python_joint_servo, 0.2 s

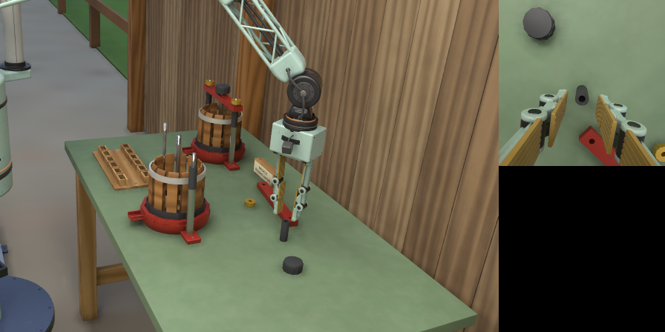R joints -31 64 73 0 43 114, 849 493 102, 0 0 -100, -99 -13 0, 44. Torso joints 239. Base. Camera 1622 -680 832, -56 72 -40, 76 65 9
arm.servo_j([-0.542, 1.115, 1.275, 0.000, 0.757, 1.985])
arm.gripper.move(0.044)
torso.move(0.239)
base.move(0.000, 0.000, 0.000)

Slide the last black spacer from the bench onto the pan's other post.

arm.servo_j([-0.542, 1.112, 1.283, 0.002, 0.745, 1.983])
